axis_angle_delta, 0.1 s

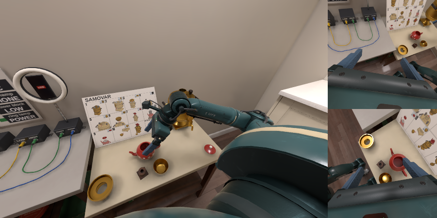R 383 -148 207, 25 52 -81, 88 -48 -3, 110. L 389 353 316, 53 -48 -70, -67 -74 0, 110. Base. Camera 103 -48 570, 68 -44 -58, -55 -84 0

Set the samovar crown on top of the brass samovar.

right position: 0.8 1.8 -0.1; rotation: -0.08 -0.74 -0.67 1.5
left position: 0.0 0.0 0.0
